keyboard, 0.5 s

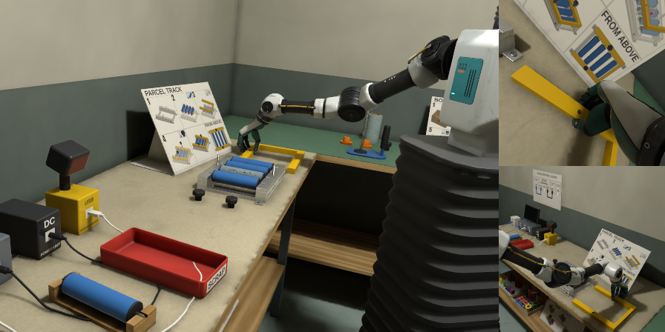R 47 462 1636, 14 99 2, -96 13 24, 24, tips 15 25 125, 21 64 125, 4 64 125, -13 64 122, -27 59 109. Base. Camera 479, 3 30 95, 99 -10 0

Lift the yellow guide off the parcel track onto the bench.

> d2 r1 s1 k1 j7 z10 thumb -1 -42 15 index 1 23 6 middle -1 16 4 ring 0 10 1 little 0 6 0
